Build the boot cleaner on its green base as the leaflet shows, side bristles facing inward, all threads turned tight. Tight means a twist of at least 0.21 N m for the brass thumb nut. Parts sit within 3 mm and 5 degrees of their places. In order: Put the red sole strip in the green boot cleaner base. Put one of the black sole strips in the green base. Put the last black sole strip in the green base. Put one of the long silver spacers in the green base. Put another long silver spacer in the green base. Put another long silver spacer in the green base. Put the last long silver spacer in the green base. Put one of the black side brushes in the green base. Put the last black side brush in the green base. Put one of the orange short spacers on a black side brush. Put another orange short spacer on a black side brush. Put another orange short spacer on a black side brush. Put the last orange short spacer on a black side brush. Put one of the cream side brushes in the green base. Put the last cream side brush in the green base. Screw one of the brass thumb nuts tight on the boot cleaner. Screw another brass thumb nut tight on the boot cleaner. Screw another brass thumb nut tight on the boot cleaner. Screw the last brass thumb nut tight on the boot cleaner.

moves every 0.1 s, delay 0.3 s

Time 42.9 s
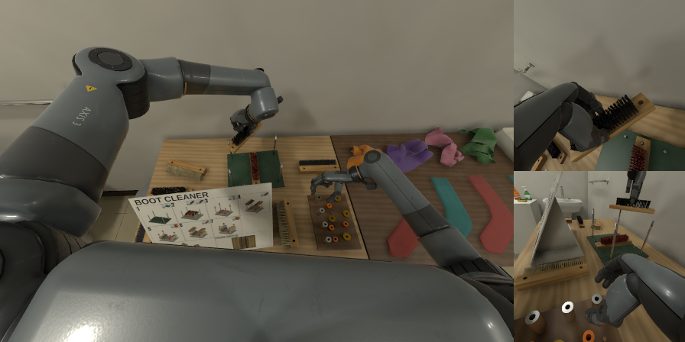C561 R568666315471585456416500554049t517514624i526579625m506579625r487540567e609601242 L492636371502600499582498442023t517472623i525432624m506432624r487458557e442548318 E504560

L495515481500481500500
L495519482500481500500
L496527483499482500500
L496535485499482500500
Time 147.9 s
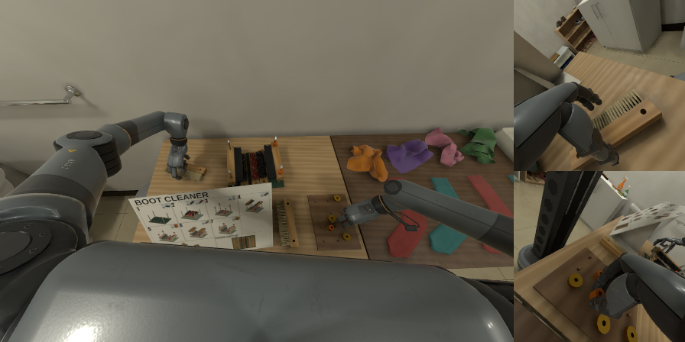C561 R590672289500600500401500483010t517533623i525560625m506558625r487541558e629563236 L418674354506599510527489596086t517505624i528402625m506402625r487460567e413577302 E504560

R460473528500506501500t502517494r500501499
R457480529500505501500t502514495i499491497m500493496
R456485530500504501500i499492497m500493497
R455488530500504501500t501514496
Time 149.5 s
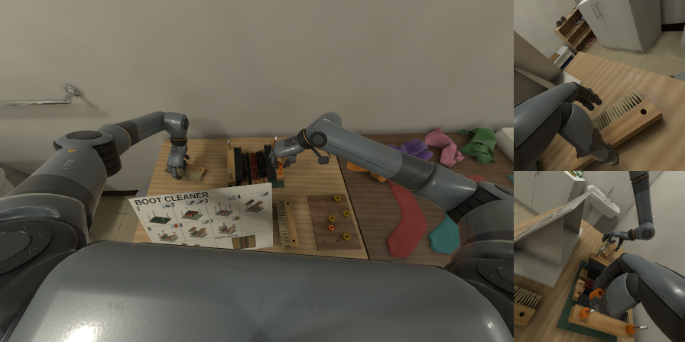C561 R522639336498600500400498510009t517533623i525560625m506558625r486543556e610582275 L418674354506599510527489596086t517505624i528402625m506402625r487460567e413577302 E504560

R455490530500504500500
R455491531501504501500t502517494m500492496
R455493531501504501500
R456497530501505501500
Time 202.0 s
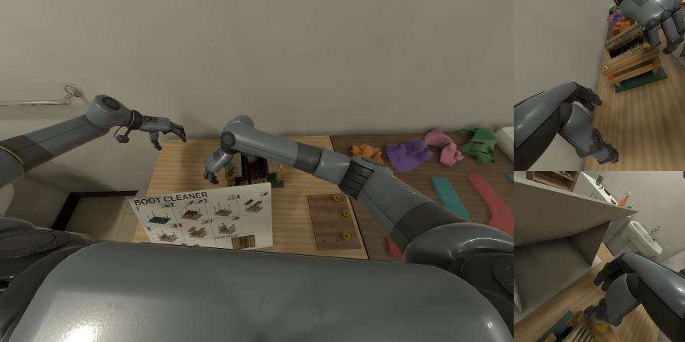C561 R467647326500600500411500455041t521515624i526573625m506573624r487540566e562591296 L417637362502600501415502448082t517502624i528404625m506404625r487459566e380561271 E504560

R519499513t500496501
R522499502t500494501
R522500493t501492501 L502499499
R516501485500500500500t503493501
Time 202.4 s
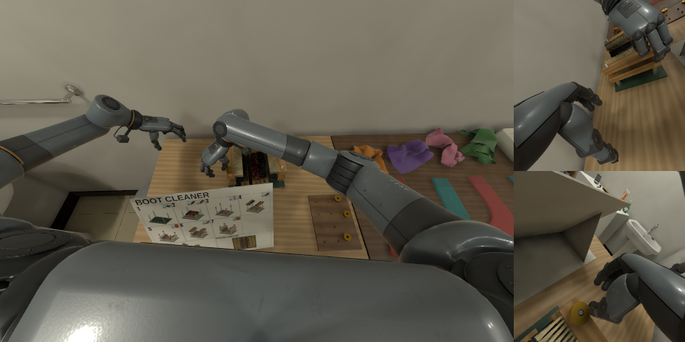C561 R465647334500600500411500455030t517526623i526573625m506573624r487540566e557588297 L417637361503600501415503448082t517502624i528404625m506404625r487459566e382561270 E504560

R507501479t506497501 L501499500
R495500478
R486499481t504504500 L499499498
R478499489t502506499 L498500499
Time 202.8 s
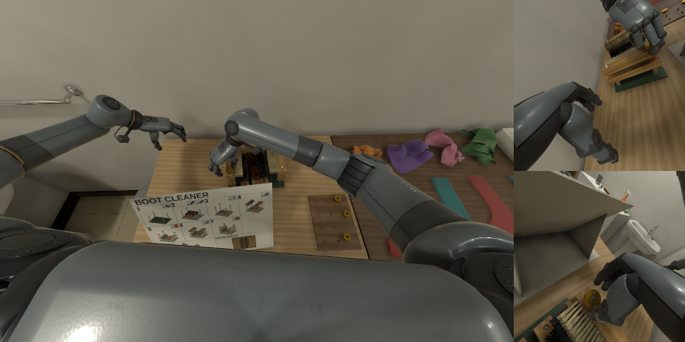C561 R473647333500600501411500455039t513517624i526573625m506573624r487540566e564590296 L417637361503600501415503448082t517502624i528404625m506404625r487459566e381561270 E504560

R475500500t500508499
R479500513t498509499
R490500523t496506499 L499501501
R506500524t495502500 L500501501
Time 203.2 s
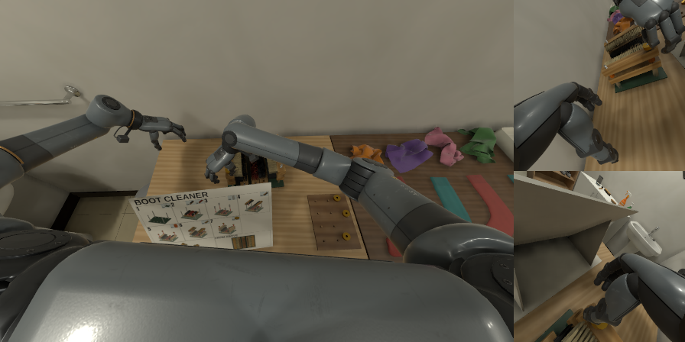C561 R468647326500600500411500455042t521514624i526573625m506573624r487540566e563592295 L417637362502600501415503448082t517502624i528404625m506404625r487459566e380561271 E504560

R516500518t496499500
R519500514t497497501
R518500510t499494501
R518500498t500495501
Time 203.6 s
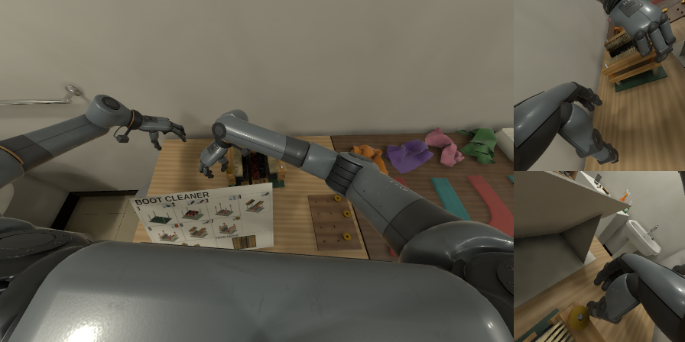C561 R465647333500600500411500455031t519525623i526573625m506573624r487540566e557589297 L417637361503600501415503448082t517502624i528404625m506404625r487459566e382561270 E504560

R519500487t501498500e526504495
R513500488
R505500494
hold
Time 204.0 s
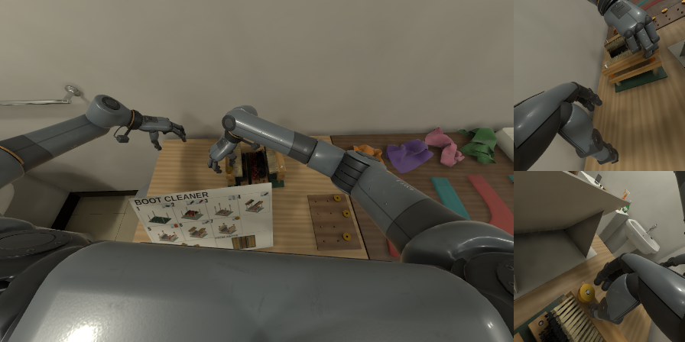C561 R472647337500600501411500455035t516521624i526573625m506573624r487540566e561589297 L417637361502600501415503448082t517502624i528404625m506404625r487459566e381561270 E504560

hold
R499500501499485500500t500498500i500502500m500502501
R499500502499470500500
R499499502500465500500
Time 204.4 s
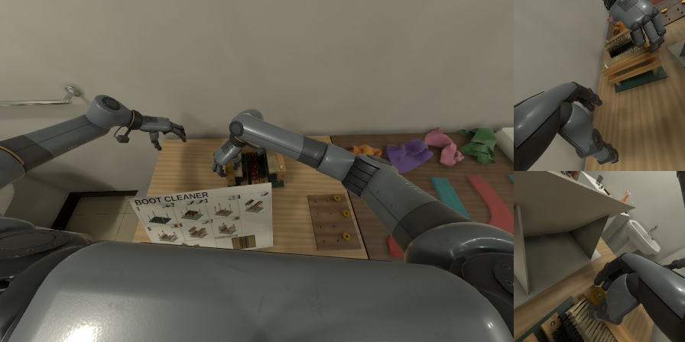C561 R475647333500600501411500455035t517521624i526573625m506573624r487540566e566590296 L417637361502600501415503448082t517502624i528404625m506404625r487459566e381561270 E504560

R499499501500465500500
R500499500500465499500
R500500500500465499500
R499500500500465500500e453474500
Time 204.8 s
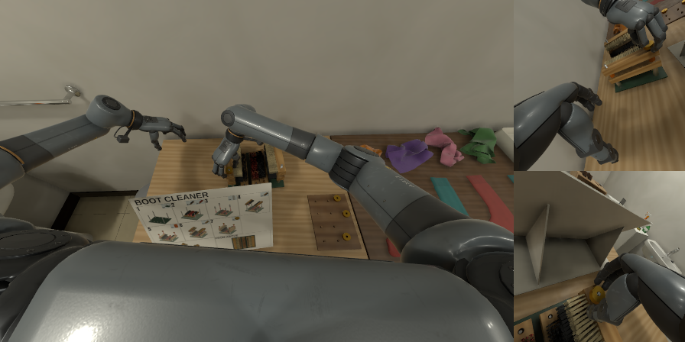C561 R475647334500600500431500427039t517519624i526575625m506574625r487540566e556585299 L417637361502600501415503448082t517502624i528404625m506404625r487459566e381561270 E504560

R499500500500467500500e455470497
R500500501501479500500
hold
hold
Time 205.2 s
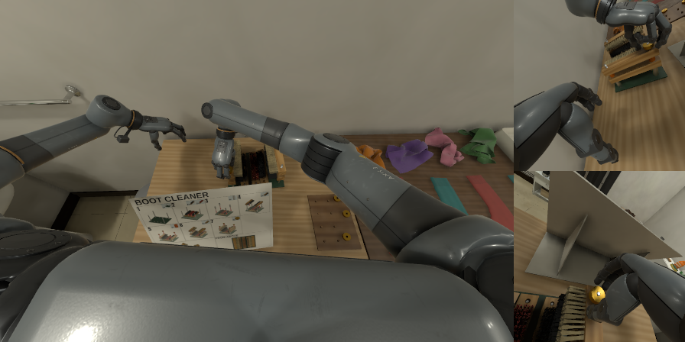C561 R475647334500600499477499403039t517519624i526575625m506575625r487540566e537576301 L417637361502600501415503448082t517502624i528404625m506404625r487459566e381561270 E504560

hold
R501500500500500500500
hold
R500500500
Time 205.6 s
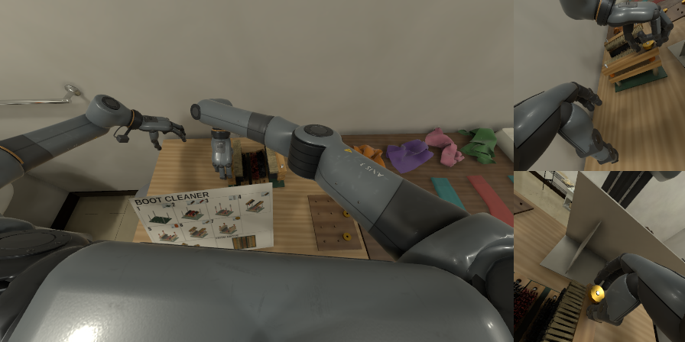C561 R475647335500600500495500400039t517519624i526575625m506575625r487540566e530571300 L417637361503600501415503448082t517502624i528404625m506404625r487459566e381561270 E504560

R502500499e505498503
Re504497503
hold
hold
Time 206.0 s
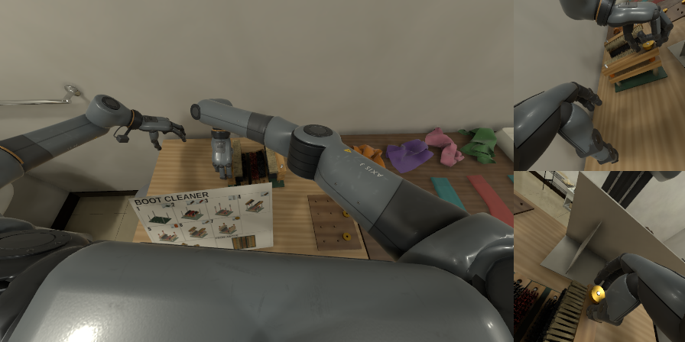C561 R475647335500600500495500400039t517519624i526575625m506575625r487540566e530571300 L417637361503600501415503448082t517502624i528404625m506404625r487459566e381561270 E504560

hold
Rt500503500i500497500m500496500
Rt500506500i499494500m500494500
Rm500494500
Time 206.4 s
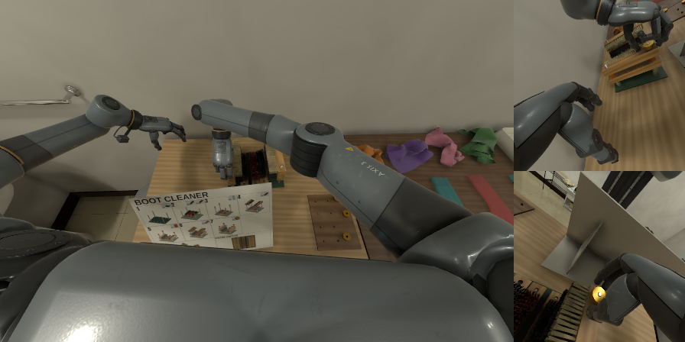C561 R475647334500600500495500400039t517519624i526575625m506575625r487540566e531571301 L417637361502600501415503448082t517502624i528404625m506404625r487459566e381561270 E504560

Rt500505500i499494500m500499499
Rt500504500i499494500
Rt500504500i499494500
Rt501500500i500499500
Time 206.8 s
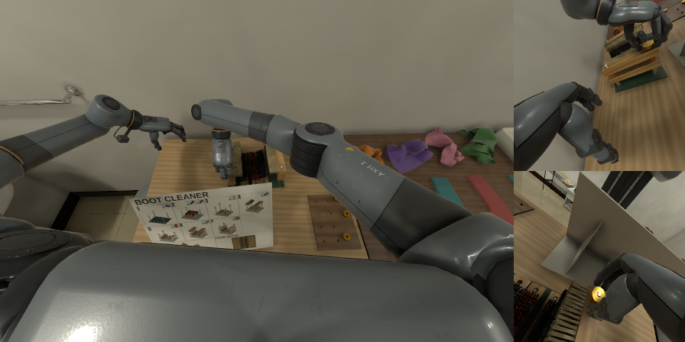C561 R475647334500600500495500400031t517523624i526570625m506572626r487540566e531571301 L417637361503600501415503448082t517502624i528404625m506404625r487459566e381561270 E504560

Rt501513496i499493497m500493498r500500499
Rt503526491i499486495m500487496r500500497
Rt504535485i498481493m500483494
R500500499500501500500i498480493r500500497
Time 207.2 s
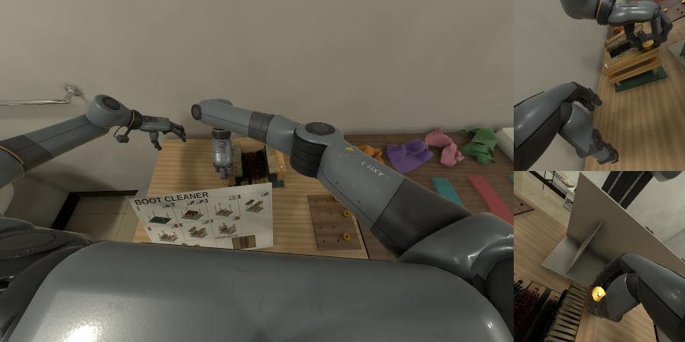C561 R475647334500600500495500400027t517526624i525566625m506571624r487540566e531571301 L417637361502600501415503448082t517502624i528404625m506404625r487459566e381561270 E504560

R500500499500506500500t504527490i499482495m500490497r500500497
R500500499500513501500t504525491i499484495m500491497e519500507
R500500499500520501500t505529489i499482494m500489496r500500497
R500500499500525500500t506532487i498481493m500488495r500500497
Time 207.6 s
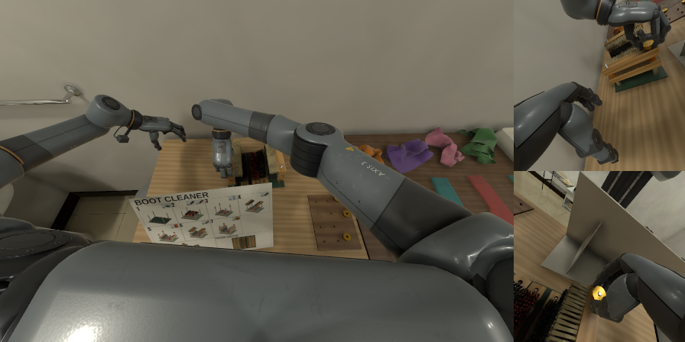C561 R476647334500600500493500400020t515529623i525566624m506565623r487540563e531571301 L417637361503600501415503448082t517502624i528404625m506404625r487459566e381561270 E504560

R499500499500529500500t505526491i499484495m500491497
R499500499501533500500t505524492i499485495m500492497r500501497
R500500499501535501500t505526491i499484495m500491497e545504503
R500500500500535501500t505524492i499485495m500492497
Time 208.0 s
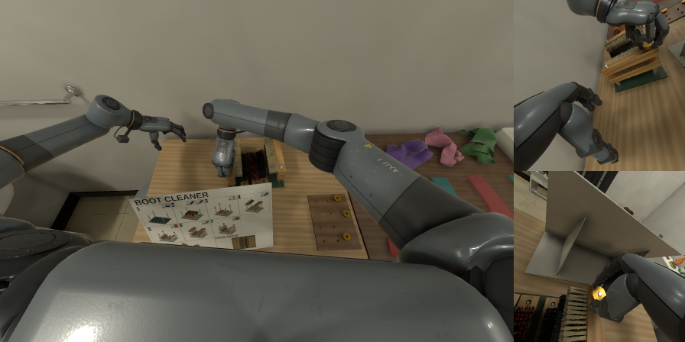C561 R475647334500600500463500407020t515529623i525565625m506565623r487540559e542572304 L417637361502600501415503448082t517502624i528404625m506404625r487459566e381561270 E504560

R499500500500535500500r500501499
R499501500500535500500r500502499
R499500500500530501500
R499500500500524501500t506527490i499485495
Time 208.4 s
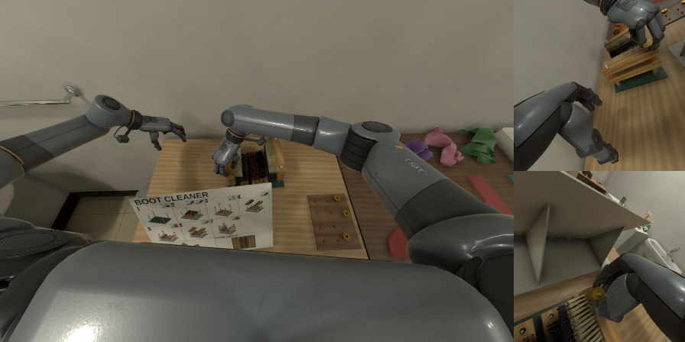C561 R475647334500600500422500437020t515528623i525565625m506565623r487541557e560574305 L417637361503600501415503448082t517502624i528404625m506404625r487459566e381561270 E504560

R499500500500522500500t507530488i499483494m500489495e516495498
R499500500500522500500t506527490i499485495m500491496
R499500501500521500500t507530488i499483494m500489495
R499500501500520500500t507533486i498482493m500488495
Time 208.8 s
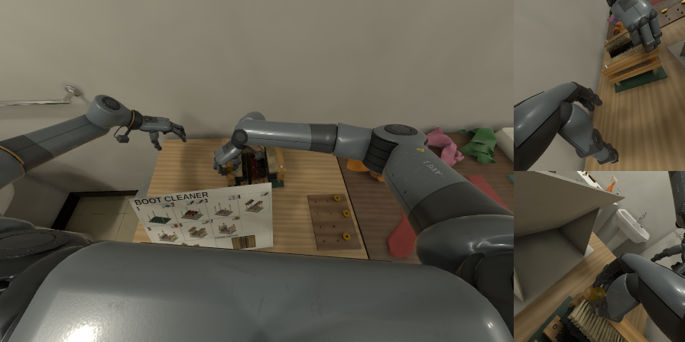C561 R475647333500600500403500474020t515528623i525565625m506565623r486543556e572574304 L417637361502600501415503448082t517502624i528404625m506404625r487459566e381561270 E504560

R499500501500516500500t508535485i498481493m500487494 L500500500
R499500501500511501500
R499500501501508500500
R500500502501507500500
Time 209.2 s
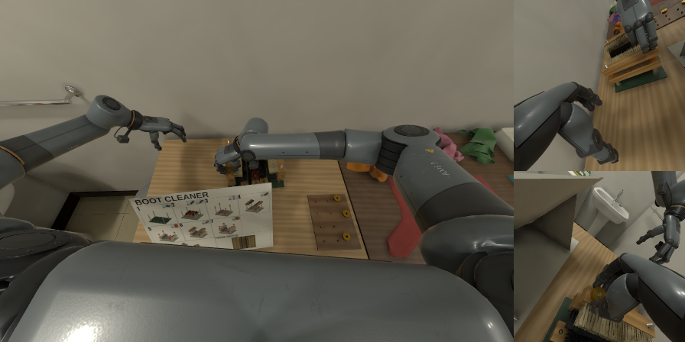C561 R475648333500600500400500503020t515528623i525564624m506566623r486543556e577573303 L417637361502600501415503448082t517502624i528404625m506404625r487459566e381561270 E504560

R500500503500507500500
R500499503500509500500
R500500503500514499500
R500500503500519499500
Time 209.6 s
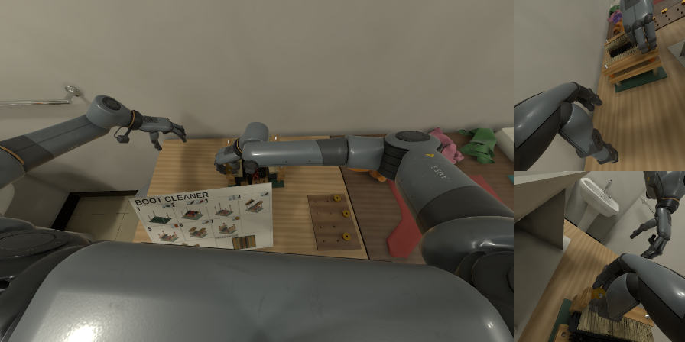C561 R475648332499600500401499515018t517529623i525562624m506566623r486543556e579576301 L417637361502600501415503448082t517502624i528404625m506404625r487459566e381561270 E504560

R500500503500521499500
R501500503501521500500t506533485i499485494m500485494
R501500503501516500500
R501500504500511499500
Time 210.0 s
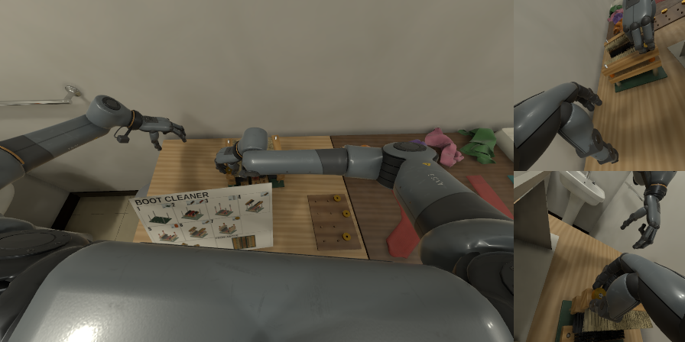C561 R475648332500600499406500535018t516529623i525562624m506566623r486543556e581581298 L417637361502600501415503448082t517502624i528404625m506404625r487459566e381561270 E504560

hold
hold
hold
R502499504t504518495i499493498m500492497
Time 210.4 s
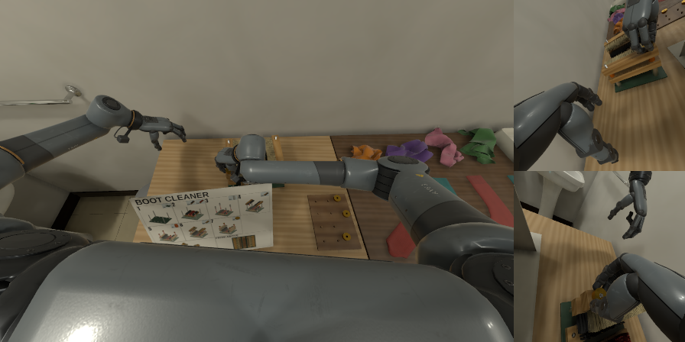C561 R474648332500600499415500553018t515529623i525561624m506566623r486543556e580588294 L417637362503600501415503448082t517502624i528404625m506404625r487459566e381561271 E504560

Rt500501500i500500501m500499500
Rt500499500i500501500m500501500
R502499503501499500500t500499500i500501500m500502500
R502500503500488500500t500499499i500502499m500502500e502485510
R502501502500476499500t500499499i500502499m500503500
R502501502500471499500t501492500i501510500m500508501r500498504
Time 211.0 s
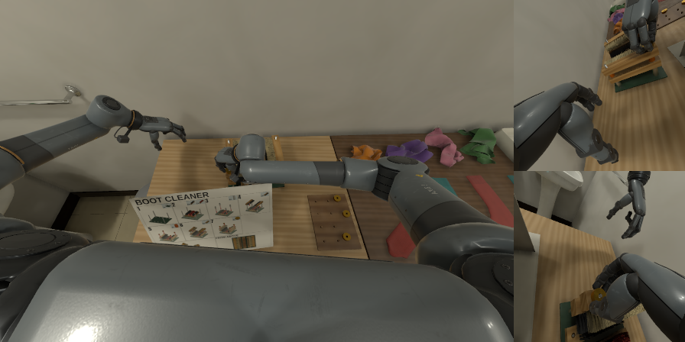C561 R474647333500600500415500553022t515526623i525563624m506568624r486543556e581588294 L417637361503600501415503448082t517502624i528404625m506404625r487459566e381561270 E504560

R501501502500470499500t501491500i501511500r500499505
R501501501500470499500t501493501m500504501r500499505
R501500501500471500500t501498500i500503500m500499500r500499506
R501500500499471500500t501501500m500499500
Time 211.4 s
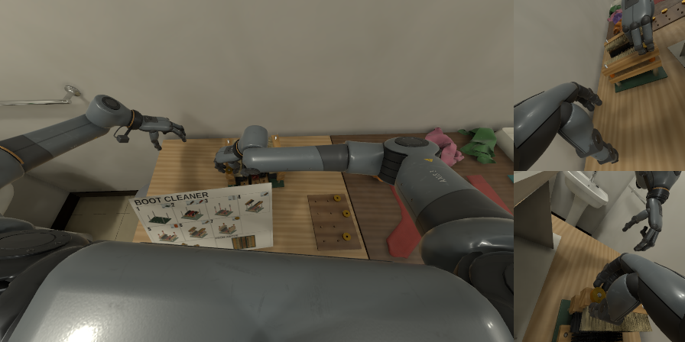C561 R475647333500600500402500522033t516522623i526569624m506573624r487542558e580578299 L417637361502600501415503448082t517502624i528404625m506404625r487459566e381561270 E504560

R500499500499470500500r500499504
R500499500500470500500
R500499500500470500500r500500502
R500500500500471500500
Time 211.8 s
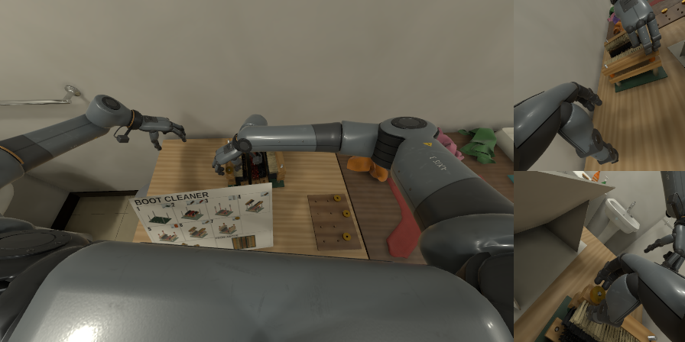C561 R475648333500600500402500479040t517518623i526575624m506575624r487541565e574570305 L417637361502600501415503448082t517502624i528404625m506404625r487459566e381561270 E504560

R500500500500473500500r500500501
R500500500500483500500
R500499500500493500500
R501499500
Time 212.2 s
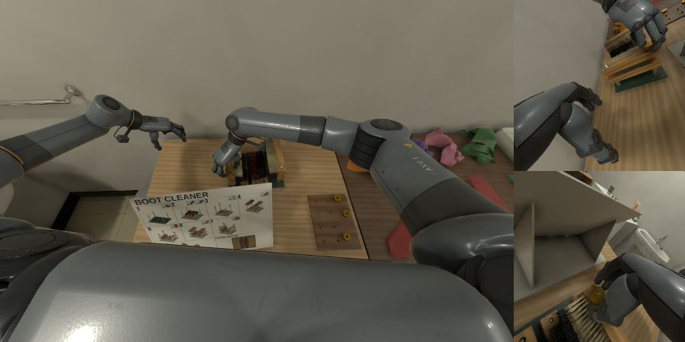C561 R475648334499600500420500440039t517519623i526575624m506575624r487541567e564572305 L417637361502600501415503448082t517502624i528404625m506404625r487459566e381561270 E504560

hold
hold
hold
R500501500
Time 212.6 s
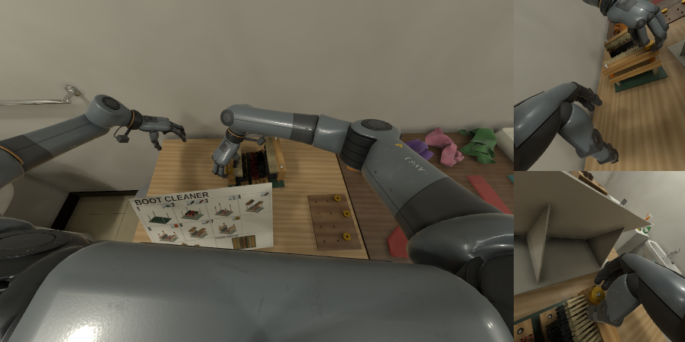C561 R475647334499600500427500431039t517519623i526575624m506575624r487541567e560573306 L417637361502600501415503448082t517502624i528404625m506404625r487459566e381561270 E504560

R501501500
hold
hold
hold
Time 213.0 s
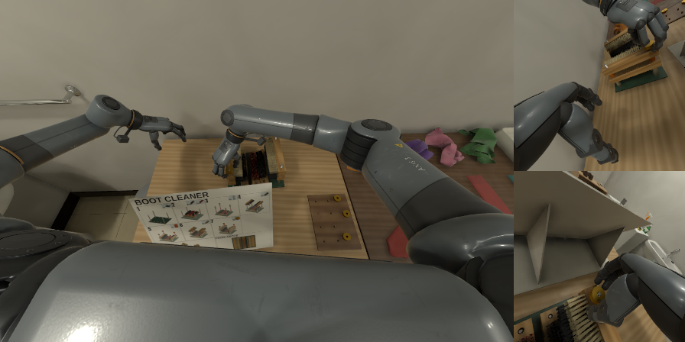C561 R475648334500600500427500431039t517519623i526575624m506575624r487541567e560573306 L417637361503600501415503448082t517502624i528404625m506404625r487459566e381561270 E504560

Rt500502500i500499500m500497500
Rt500504500i500496500m500495500
hold
Rt500503500i500496500m500495500
Rt500503500i500501500m500495500
Rm500495500
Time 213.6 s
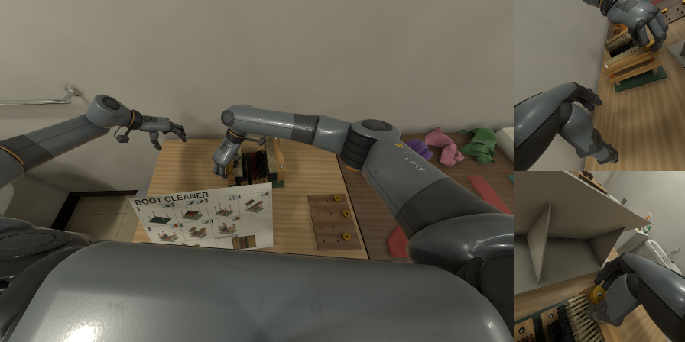C561 R476648334499600500427500432036t517520623i526574624m506572624r487541567e560573306 L417637361503600501415503448082t517502624i528404625m506404625r487459566e381561270 E504560

Rt500503500m500495500
Rt500503501m500499500
Rt500503500i500501500m500500499
Rt500504500
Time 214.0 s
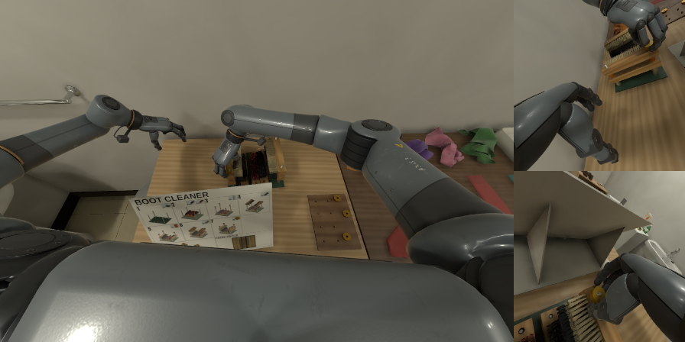C561 R476648334499600500427500432029t517524623i526573624m506567625r487541567e560573306 L417637361503600501415503448082t517502624i528404625m506404625r487459566e381561270 E504560

Rt500505499i500498500m500496499
Rt501514496i499493499m500491497r500500497
R500500500500502499500t501517495i499492499m500489497
R500499499500509499500t501518495i499492499m500488496r500500497
R499498499500516500500t501514496i500497499m500489496r500500497e516496500
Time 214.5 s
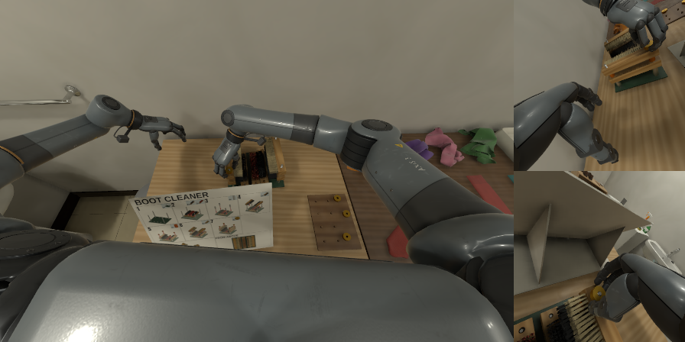C561 R476648334499600500427500432027t517527624i526573624m506567625r487541567e560573306 L417637361502600501415503448082t517502624i528404625m506404625r487459566e381561270 E504560

R499498498500520500500t502517495i500497499m500487495r500500497
R500498498500521500500t504521493i500495499m500486494r500500497
R500499498500518500500t505525491i500493498m500485493r500500497
R499499498500515500500t507528489i499492498m500483492
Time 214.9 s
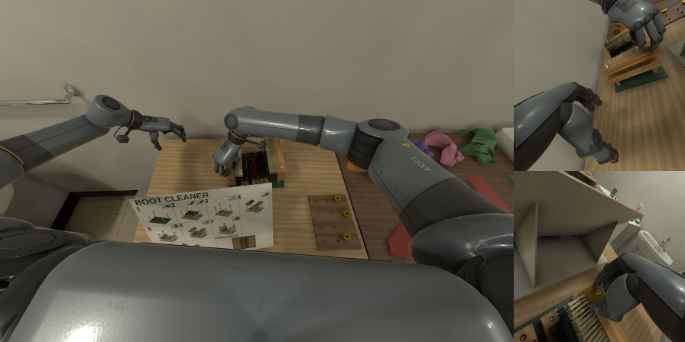C561 R476648334500600500417500444022t516529623i525568624m506566625r487541563e563573305 L417637361503600501415503448082t517502624i528404625m506404625r487459566e381561270 E504560

R499498498500509500500t509531487i499491497m500481491r500501497
Rt511533486m500480491
R499498499500501500500r500501498
Ri499491498r500501499
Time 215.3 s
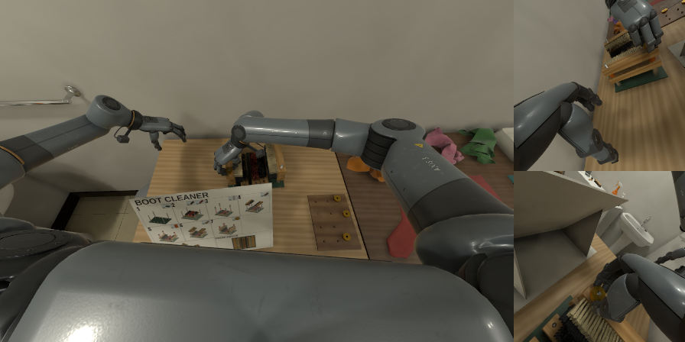C561 R475648333500600500406500466020t512529623i525566623m506566625r487541559e570572305 L417637361503600501415503448082t517502624i528404625m506404625r487459566e381561270 E504560

R500499499500500500500
Rt513533485m500479490r500501499
hold
hold
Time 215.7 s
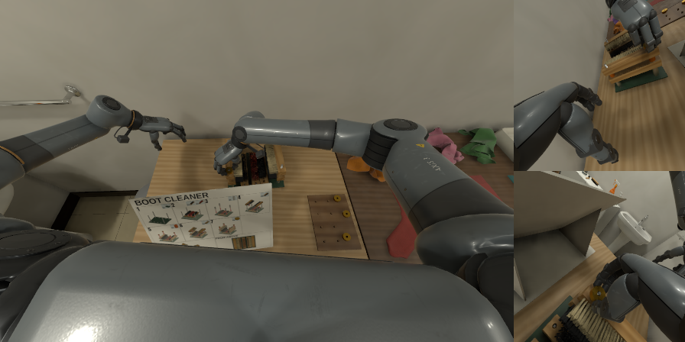C561 R476648333500600499406500467020t512530623i525566623m506567625r487542557e571572304 L417638361502600501415503448082t517502624i528404625m506404625r487459566e381561270 E504560

hold
Rt508522492i499493498m500486494
Rt502505499i500498500m500496499
R499498498t500499500i500501500m500501500
Rt500499500i500502500m500502500
R500493499501502500500t501499500i500503500m500503500
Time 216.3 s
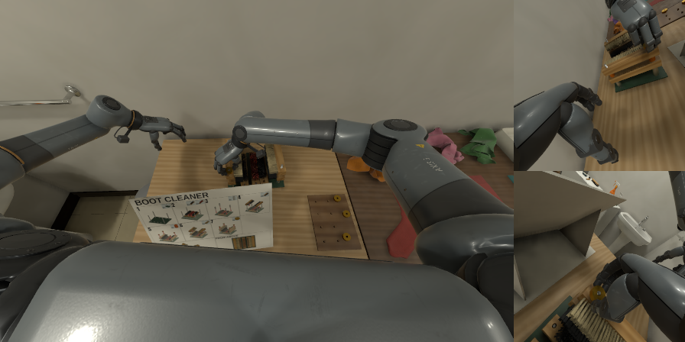C561 R476648333500600499406499466021t513529623i525567624m506567625r486543556e571572304 L417638361502600501415503448082t517502624i528404625m506404625r487459566e381561270 E504560

R503487499501503500500t501499500i500503500m500503500
R516483496500506500500t502493500i501507501m500507500r500499503
R530484492500508499500t502488500i501513501m500511499r500499505
R542492488500509499500t503484500i502517500m500514499r500499505
